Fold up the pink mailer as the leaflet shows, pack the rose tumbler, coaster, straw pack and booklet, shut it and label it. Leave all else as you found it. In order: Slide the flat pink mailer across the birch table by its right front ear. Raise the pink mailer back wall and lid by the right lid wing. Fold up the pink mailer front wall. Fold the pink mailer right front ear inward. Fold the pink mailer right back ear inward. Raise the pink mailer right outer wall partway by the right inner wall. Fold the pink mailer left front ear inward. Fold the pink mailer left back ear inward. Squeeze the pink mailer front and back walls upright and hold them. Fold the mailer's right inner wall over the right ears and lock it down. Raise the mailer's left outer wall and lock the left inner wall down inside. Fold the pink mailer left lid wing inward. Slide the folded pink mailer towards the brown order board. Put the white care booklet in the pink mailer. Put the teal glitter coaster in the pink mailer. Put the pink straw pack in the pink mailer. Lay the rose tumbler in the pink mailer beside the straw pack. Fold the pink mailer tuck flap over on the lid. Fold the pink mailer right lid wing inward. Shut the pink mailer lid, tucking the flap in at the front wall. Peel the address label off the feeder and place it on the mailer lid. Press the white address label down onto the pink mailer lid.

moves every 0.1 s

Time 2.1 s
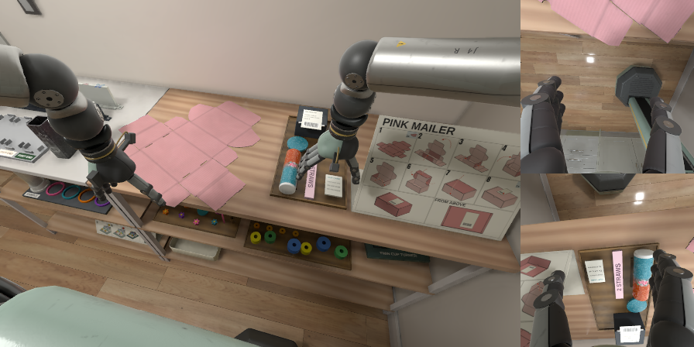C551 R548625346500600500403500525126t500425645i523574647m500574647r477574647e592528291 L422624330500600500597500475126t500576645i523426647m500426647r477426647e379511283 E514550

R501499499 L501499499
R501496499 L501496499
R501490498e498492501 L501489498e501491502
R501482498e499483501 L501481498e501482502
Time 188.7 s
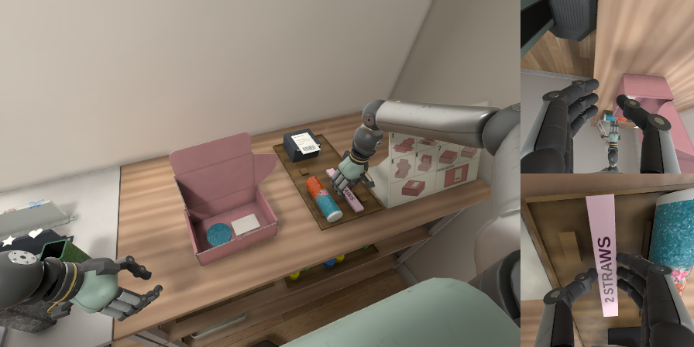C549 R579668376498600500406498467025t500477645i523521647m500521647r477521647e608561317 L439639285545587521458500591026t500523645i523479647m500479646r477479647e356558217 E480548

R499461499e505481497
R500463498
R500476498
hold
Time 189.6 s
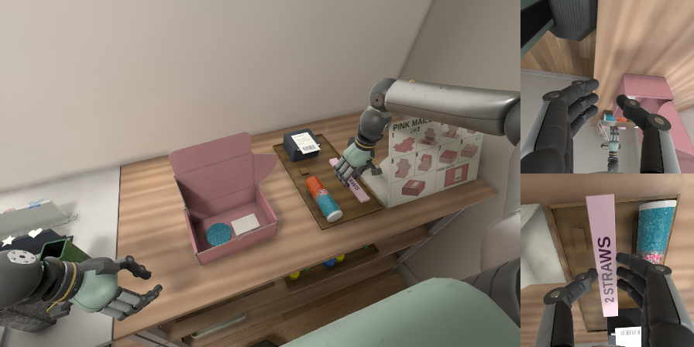C549 R579655376498600499406498467025t500477645i523521647m500521647r477521647e611554315 L439638285545587521458500591026t500523645i523479647m500479646r477479647e356558217 E480548

R499499499
hold
hold
R480488493504495502500
R462479488507489504500
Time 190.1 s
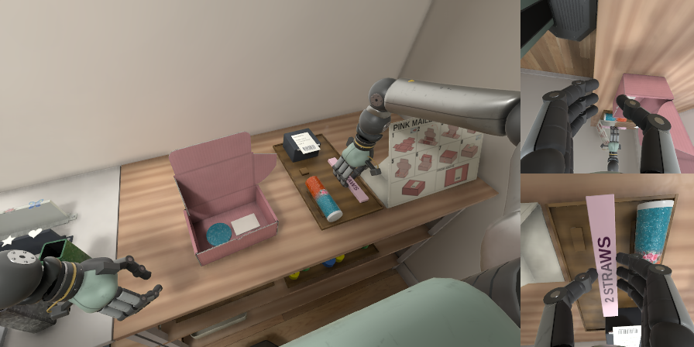C549 R575653375497600502407498464025t500477645i523521647m500521647r477521647e611554314 L439638285545587521458500591026t500523645i523479647m500479646r477479647e356558217 E480548

R461480484504480503500
R467487481499471501500
R470491481497466499500
R471492481496466499500e483491513
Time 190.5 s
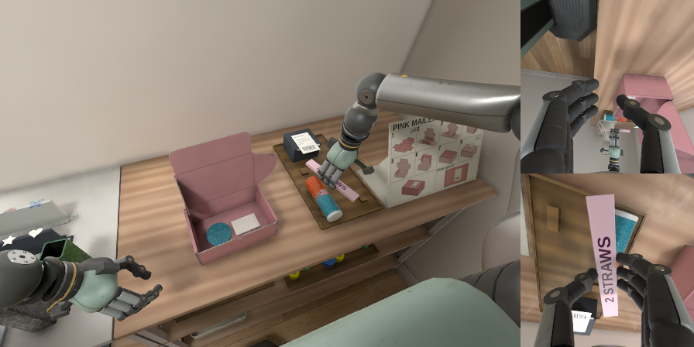C549 R560647368494600501428497431025t500477645i523521647m500521647r477521647e610552315 L439638286545587521458500591026t500523645i523479647m500479646r477479647e356558218 E480548

R470492481496466499500
R470491480497466499500e479488514
R470491480497467500500e476484514
R470492481496467500500
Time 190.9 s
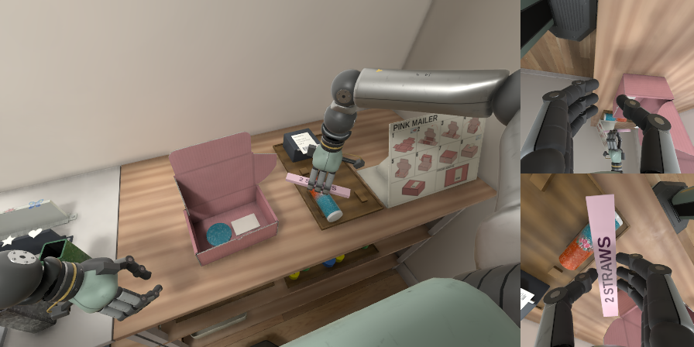C549 R547644360497600493471493405025t500477645i523521647m500521647r477521647e602546320 L439638285545587521458500591026t500523645i523479647m500479646r477479647e356558217 E480548

R470493481496466499500
R468494483497468499500
R461494482498474500500e462484515
R455495480498482500500e459483514
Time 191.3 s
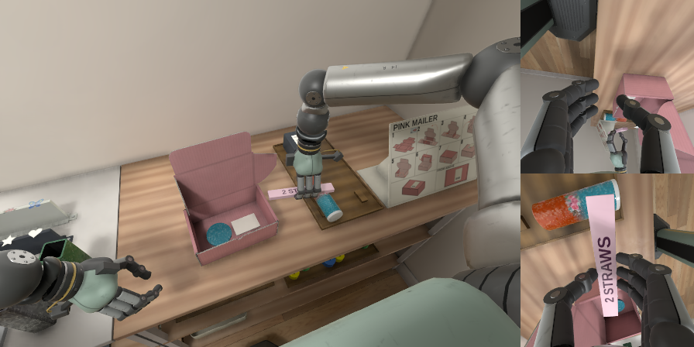C549 R531641352502599488518488402025t500477645i523521647m500521647r477521647e589541327 L439638285545587521458500591026t500523645i523479647m500479646r477479647e356558217 E480548

R448496480499488500500
R443499481499493500500
R440500482499495500500
R439501483500495500500
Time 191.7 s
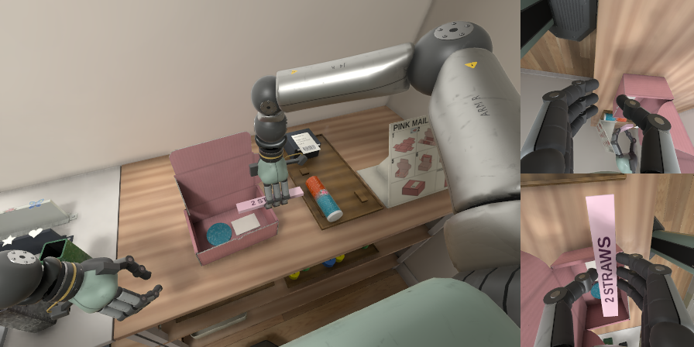C549 R507641345504599487531486406025t500477645i523521647m500521647r477521647e568539333 L439638285545587521458500591026t500523645i523479647m500479646r477479647e357558217 E480548

R439501483500494500500e442502504
R443503483500495501500e444504500
R459512488500497501500e456510498
R477524493500498501500
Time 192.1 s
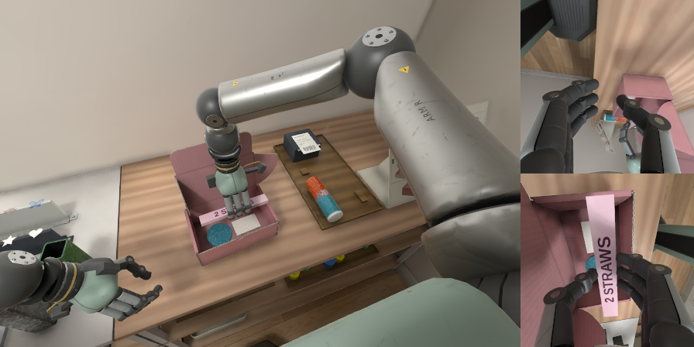C549 R483644339506599487538486409025t500478645i523521647m500521647r477521647e546542334 L440639285546587521458500591026t500523645i523479647m500479646r477479647e357558217 E480548

R493536495
R502544496
R506547495
R504543494
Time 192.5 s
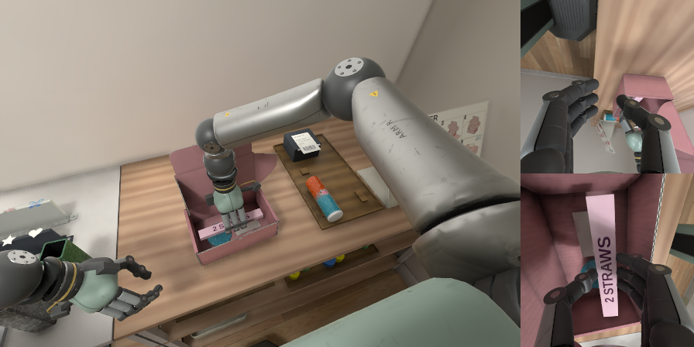C549 R481662336505599487539486409025t500478645i523521647m500521647r477521647e541553334 L439638285545587521458500591026t500523645i523479647m500479646r477479647e357558217 E480548

R502532495
R502520498t500506498i500497499r500497499
R502509500t500502500i500499500m500499500r500499500
Rt500499500i500501500m500501500r500501500
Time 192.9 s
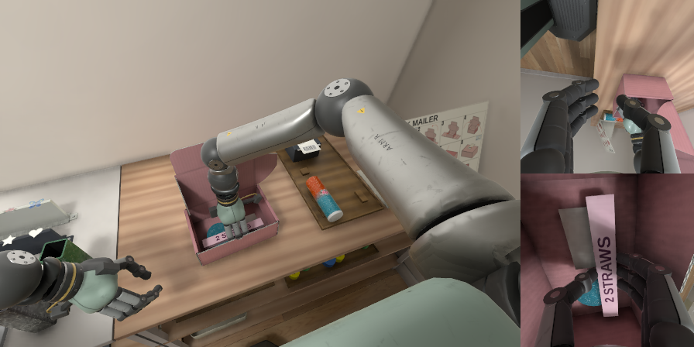C549 R482672336505599487539486409026t500477645i523521647m500521647r477521647e540560334 L439638285546587521458500591026t500523645i523479647m500479646r477479647e357558217 E480548

hold
Rt500499500i500501500m500501500r500501500
R501499499i500501500m500501500r500501500
Rt500497500i500503500m500503500r500503500
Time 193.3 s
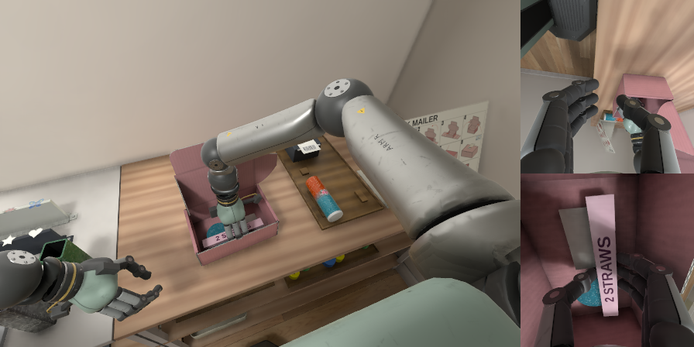C549 R482672336505599487539486409029t500475645i523522647m500522647r477522647e540560334 L439638285546587521458500591026t500523645i523479647m500479646r477479647e357558217 E480548

Rt500493500i500506500m500507500r500507500
Rt500494500i500506500r500506500
hold
hold
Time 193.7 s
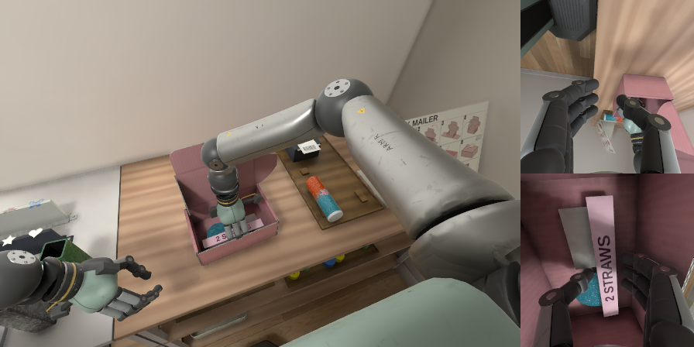C549 R482672336505599487539486409041t500470645i523528647m500529647r477529647e540560334 L439638285546587521458500591026t500523645i523479647m500479646r477479647e357558217 E480548

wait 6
Ri500501500
hold
hold
hold
Ri500502500
R503500499i500502499
hold
hold
R502499500
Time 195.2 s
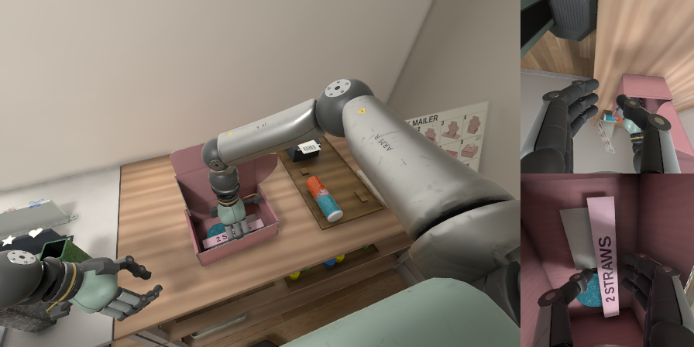C549 R482673336505599487539486409042t500469645i523529646m500529647r477529647e540560334 L439638285546587521458500591026t500523645i523479647m500479646r477479647e357558217 E480548

hold
R501495500
R499474502
R499452505i500499501
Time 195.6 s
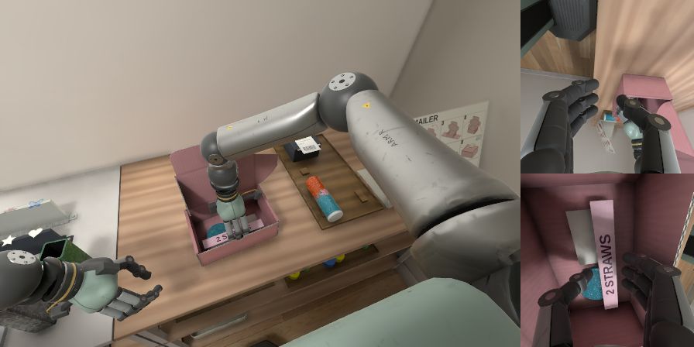C549 R482665337505599487539486409042t500469645i523530646m500529647r477529647e541557334 L439638285546587521458500591026t500523645i523479647m500479646r477479647e357558217 E480548

R500441507
R507445507t500498500i500501501m500502500r500502500
R526462510500505499500t500495500i500505500m500505500r500505500
R547483512500511500500t500492500i500508500m500508500r500508500
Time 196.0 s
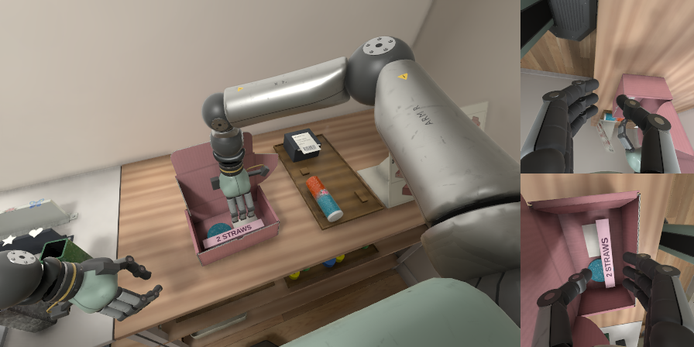C549 R489646341505599488534487407048t500467645i523532647m500532647r477532647e550544335 L440639285546586521458500591026t500523645i523479647m500479646r477479647e357558218 E480548

R557494514501513500500t500489500i500510500m500510500r500511500
R560496514501513500500t500488500i500511500m500511500r500512500
R559497513501513500500t500490500i500509500m500510500r500510500
R558497513501513500500
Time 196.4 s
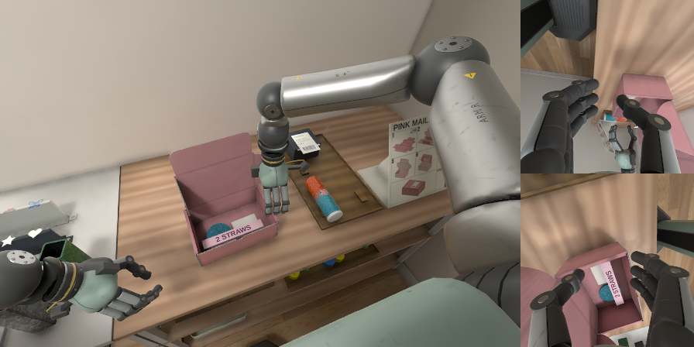C549 R514644347501599489514488402071t500455645i523544647m500544647r477544647e574544332 L439638285546587521458500591026t500523645i523479647m500479646r477479647e356558217 E480548

R556498514501513500500e545499487
R555500515501515500500e542499485
R542502514502523501500
R528504513504533503500
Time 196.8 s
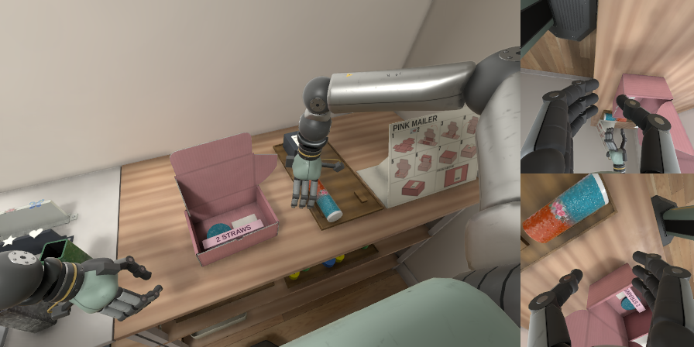C549 R535645353497600491484491402075t500453645i523545647m500546647r477546647e594545325 L439639285545587521458500591026t500523645i523479647m500479646r477479647e356559217 E480548

R520505512506539503500
R517506511506541503500
R516507511506541504500
R516508512506541504500e517507488
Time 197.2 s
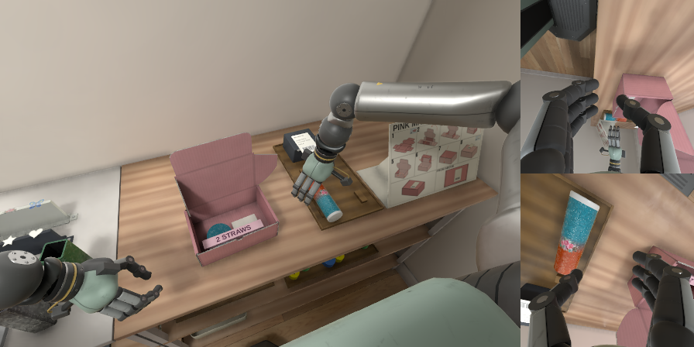C549 R542648359490599505429496429075t500453645i523545647m500546647r477546647e606550319 L439639285546587521458500591026t500523645i523479647m500479646r477479647e356558217 E480548

R516508512506541503500
R518508512504539502500
R530511515495524497500
R540514518486507494500
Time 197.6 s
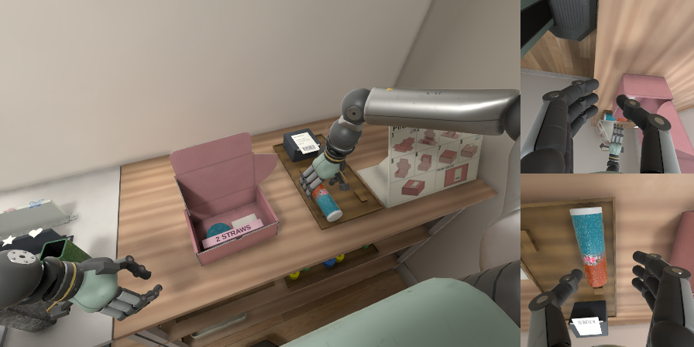C549 R553653366495600506406497467075t500453645i523545647m500546647r477546647e609552316 L439638286545587521458500591026t500523645i523479647m500479646r477479647e356558218 E480548

R528509513489501495500
R509503504
hold
hold
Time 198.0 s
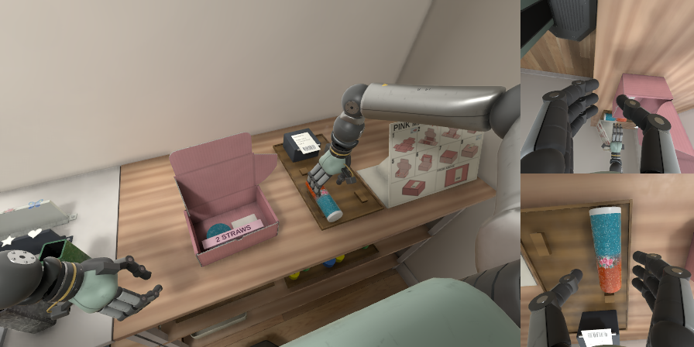C549 R558655368498600500405498467075t500453645i523545647m500546647r477546647e606553318 L439638285545587521458500591026t500523645i523479647m500479646r477479647e356558217 E480548

R500498497500500500500
R500499499
R500509499
R499526496
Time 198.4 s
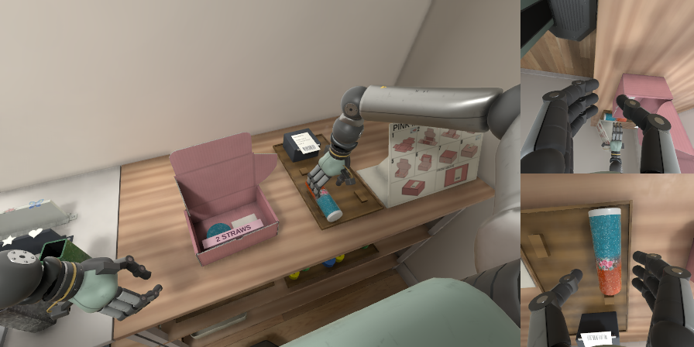C549 R558658367498600499405498468075t500453645i523545647m500546647r477546647e606553319 L439638285545587521458500591026t500523645i523479647m500479646r477479647e356558217 E480548

R500534495e492513506
R500529497e491509506
R500520498
R500513499
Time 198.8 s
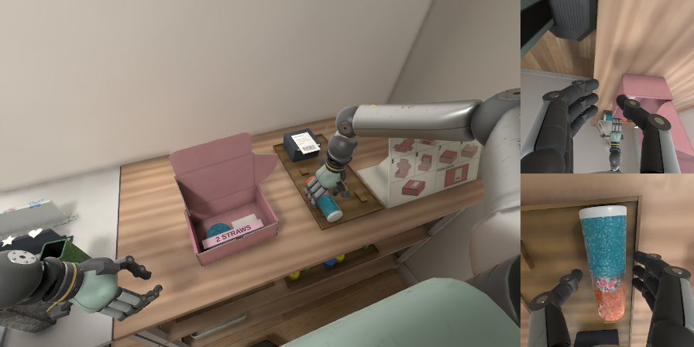C549 R558670366498600499405498468075t500453645i523545647m500546647r477546647e603558321 L439639285545587521458500591026t500523645i523479647m500479646r477479647e356558217 E480548

R500509499
hold
hold
Rt500501500i500499500m500499500r500499500
Rt500505500i500495500m500496500r500496500
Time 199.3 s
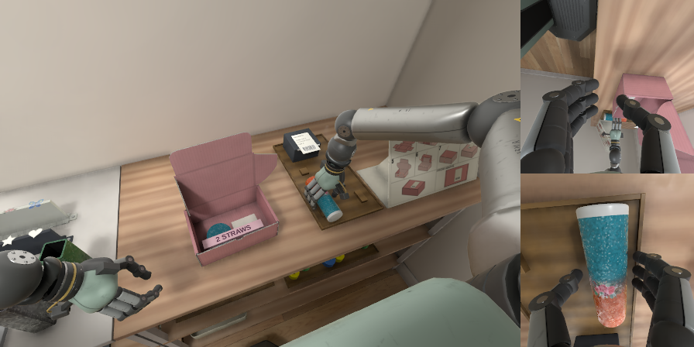C549 R558671367498600499405498467075t500453645i523545647m500546647r477546647e602559321 L439638285545587521458500591026t500523645i523479647m500479646r477479647e356558217 E480548

hold
Ri500495500m500496500r500495500
Rt500504500i500495500m500496500r500495500
Rt500504500i500495500m500496500r500495500
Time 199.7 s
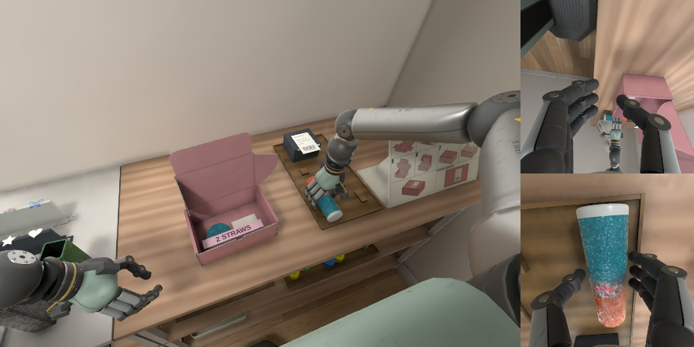C549 R558671367498600499405498467065t500458645i523539647m500541647r477540647e602559321 L439639285545587521458500591026t500523645i523479647m500479646r477479647e356558217 E480548

Rt500505500i500495500m500495500r500495500
Rt500505500i500495500m500495500r500495500
Rt500505500i500495500m500495500r500495500
Rt500505500i500495500m500495500r500495500
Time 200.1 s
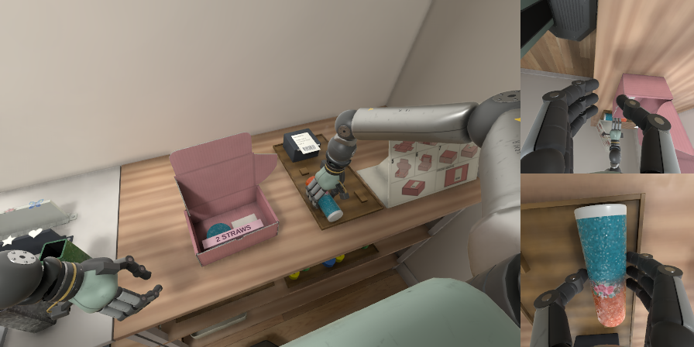C549 R558671367498600499405498467054t500463645i523534647m500535647r477534647e602559321 L439639285545587521458500591026t500523645i523479647m500479646r477479647e356558217 E480548

Rt500505500i500494500m500494500r500495500
Rt500500499i500499500m500494500r500494500
Rm500494499r500500499
Rt500507499i500497499m500497499r500498499
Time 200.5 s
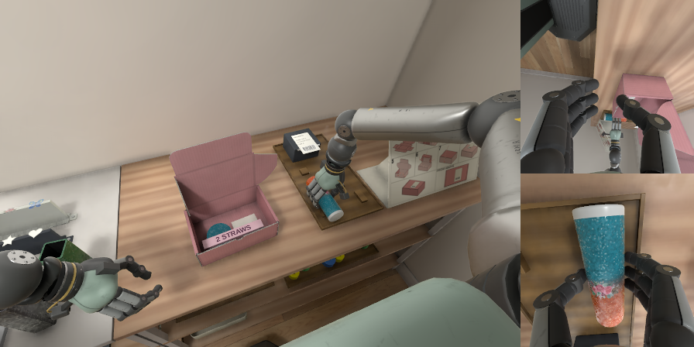C549 R558671367498600499405498467051t500462645i523532647m500531647r477532647e602559321 L439639285545587521458500591026t500523645i523479647m500479646r477479647e356558217 E480548

Rt500515498i500493499m500496499r500496499
Rt500519496i500492498m500494498r500492498
Ri500491498m500492498r500491498
Rm500491498
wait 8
R500498498
R500493498
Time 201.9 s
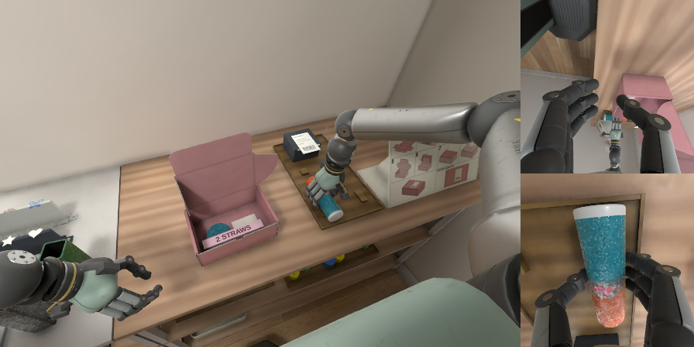C549 R558671366498600499405498467049t500465645i523531647m500532647r477532646e602559321 L439638285545587521458500591026t500523645i523479647m500479646r477479647e356558217 E480548

R500487499
R500480499
R500474499
R500468499
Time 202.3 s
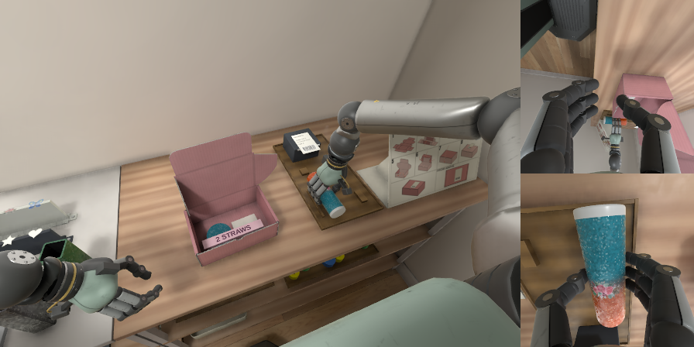C549 R558664366498600499405498467049t500465645i523531647m500532647r477532646e605556319 L439638285545587521458500591026t500523645i523479647m500479646r477479647e356558217 E480548

R500467499
R500478499
hold
hold
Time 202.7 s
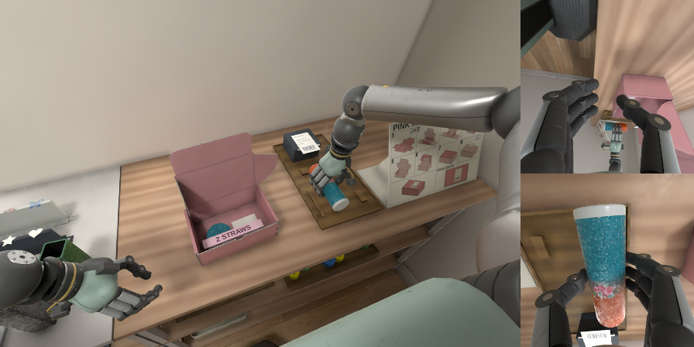C549 R558655367498600499405498468049t500465645i523531647m500532647r477532646e606553318 L439638285545587521458500591026t500523645i523479647m500479646r477479647e356558217 E480548

hold
hold
hold
R499498498
hold
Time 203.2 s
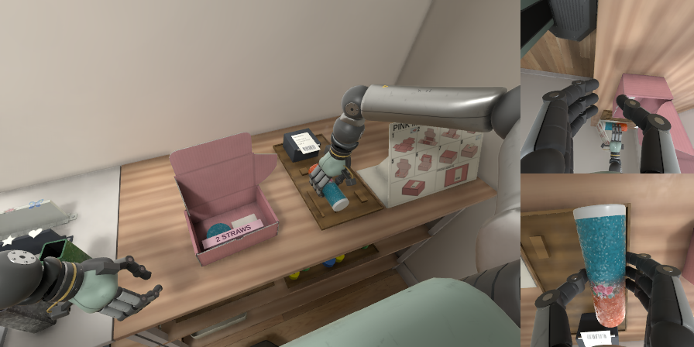C549 R558655366498600499405498467049t500465645i523531647m500532647r477532646e606553318 L439638285545587521458500591026t500523645i523479647m500479646r477479647e356558217 E480548

hold
R500499499
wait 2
R483488494505495501500
R468479490509489503500
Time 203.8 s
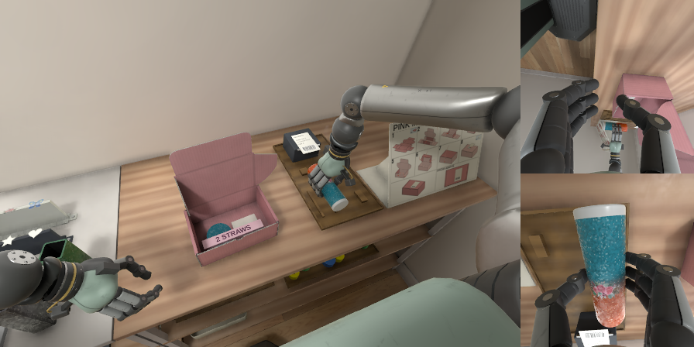C549 R555653366497600502407498465049t500465645i523531647m500532647r477532646e607552318 L439638285545587521458500591026t500523645i523479647m500479646r477479647e356558217 E480548

R471480488508480501500e500490500
R482487488504471498500e493490504
R486491488502467497500
R488492488502467496500
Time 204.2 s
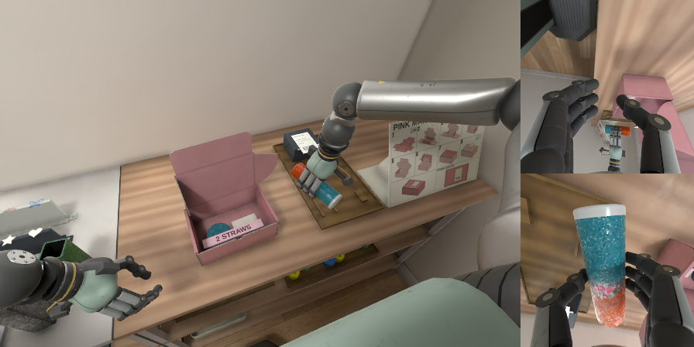C549 R545647361496600509427503431049t500465645i523531647m500532647r477532646e606548318 L439638285546587521458500591026t500523645i523479647m500479646r477479647e357558218 E480548

R488491488503467496500
R488492487503467496500
R487492487502468497500
R487492487502468497500e493492504
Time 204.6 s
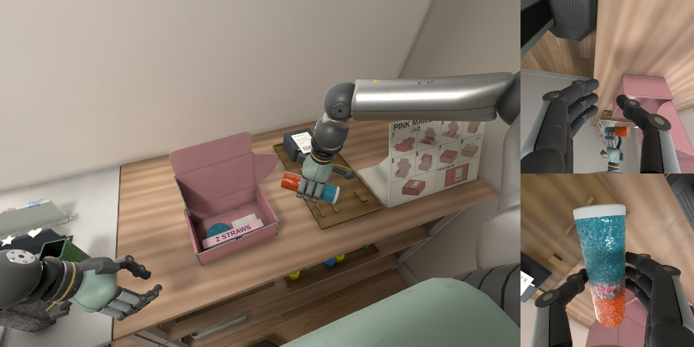C549 R540644356497599511470509405049t500465645i523531647m500532647r477532646e604546319 L439638285545587521458500591026t500523645i523479647m500479646r477479647e356558217 E480548

R486493488503467496500e492492505
R484493489503468496500e487492507
R476493487502473497500
R465493485502480498500
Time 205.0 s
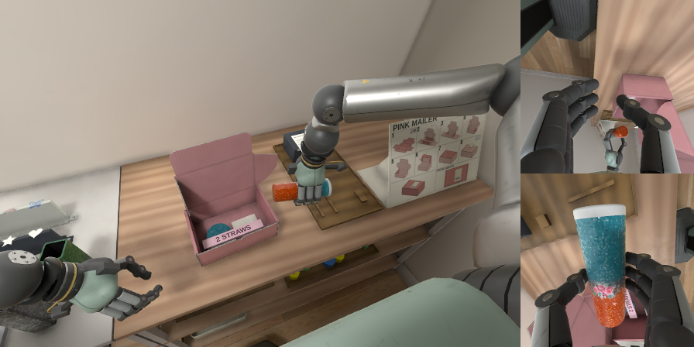C549 R531642352497599513517513402049t500465645i523531647m500532647r477532646e599543322 L439639285545587521458500591026t500523645i523479647m500479646r477479647e356558217 E480548

R454496484501488499500
R443498484501492500500
R439500485500494501500e443496519
R439500486500495501500
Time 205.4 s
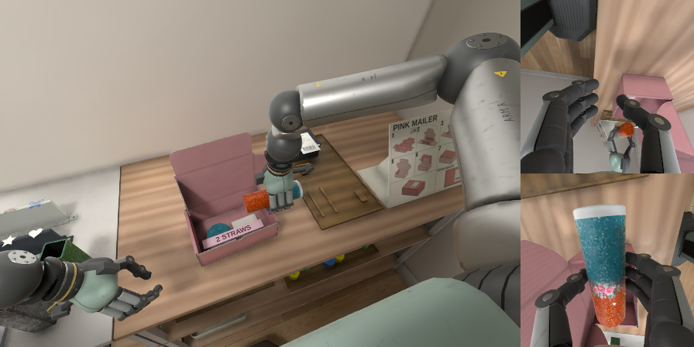C549 R508641346495599514531514406049t500465645i523531647m500532647r477532646e579542331 L439639285545587521458500591026t500523645i523479647m500479646r477479647e357558217 E480548

R440500486501495500500
R443502486501495500500
R456509489501496501500
R470520493
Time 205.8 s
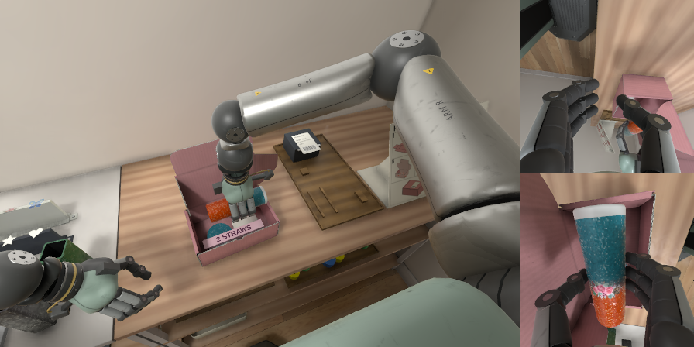C549 R484643341495599514538515409049t500465645i523531647m500532647r477532646e556543335 L440639285546587521458500591026t500523645i523479647m500479646r477479647e357558217 E480548

R485531500500499501500e479518501
R496538505
R500541508
R499539508
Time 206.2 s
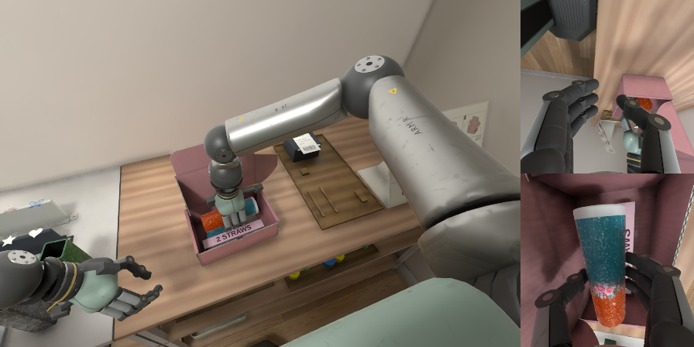C549 R479660342494599514539515409049t500465645i523531647m500532647r477532646e548553335 L439639285545587521458500591026t500523645i523479647m500479646r477479647e357558217 E480548

R499531504
R501520501t500512498i500493499m500494499r500493499
R501509499t500504500i500498500m500498500r500498500
Rt500499500i500501500m500501500r500501500
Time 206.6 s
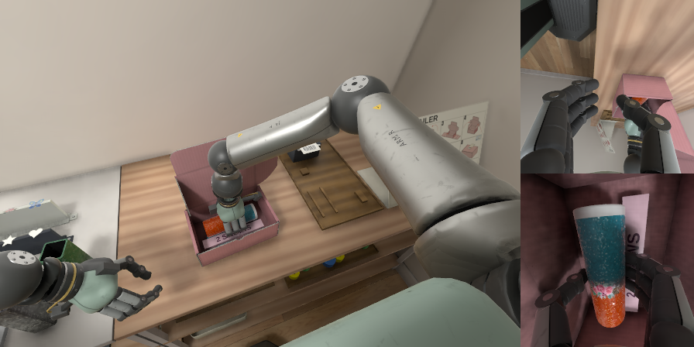C549 R478669344494599514539515409049t500465645i523531647m500532647r477532646e547559335 L439639285546587521458500591026t500523645i523479647m500479646r477479647e357558217 E480548

R502501499
Ri500501500m500502500r500502500
Rt500500499i500502500
Rt500498499i500504500m500504500r500505500
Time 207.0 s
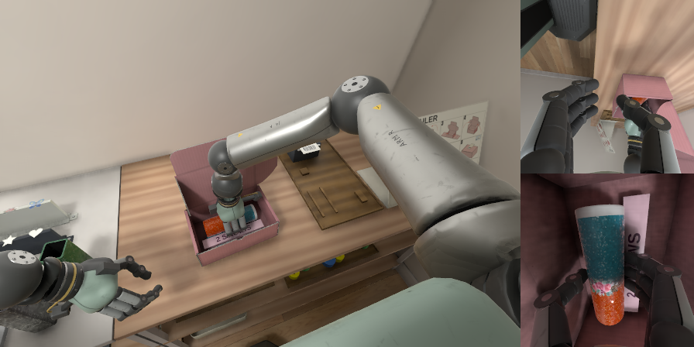C549 R478669344494599514538515409052t500463645i523532647m500532646r477533646e547559335 L439639285546587521458500591026t500523645i523479647m500479646r477479647e357558217 E480548

Rt500495500i500509500m500509501r500508501
Rt500495500i500509500m500510500r500509501
Rt500498500i500509500m500509500r500509501
Rm500507500
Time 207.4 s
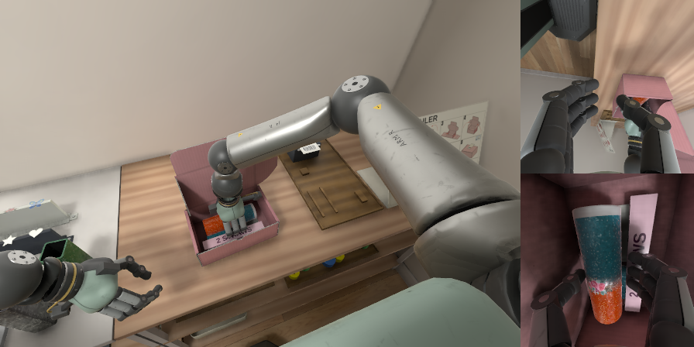C549 R478669344493599514538515409063t500459645i523540647m500539646r477538646e547559335 L439639285546587521458500591026t500523645i523479647m500479646r477479647e357558218 E480548

Rm500505500r500507500
hold
Ri500501500
Rm500501501r500504501
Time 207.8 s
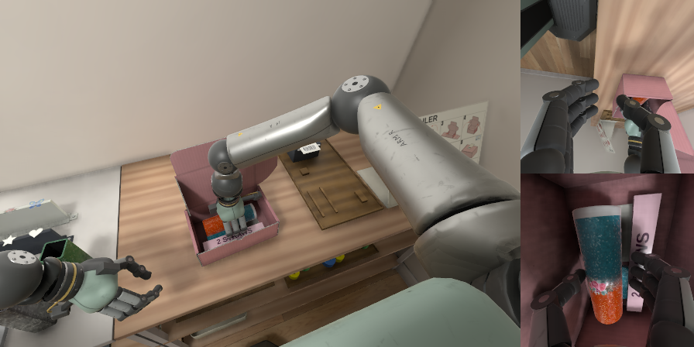C549 R478669344493599513538515409066t500459645i523543646m500543646r477542646e547559335 L439639285546587521458500591026t500523645i523479647m500479646r477479647e357558218 E480548

Ri500499500m500500501r500502501
Ri500498500m500499501
Ri500497500r500501501
Ri500497500m500498500r500501501
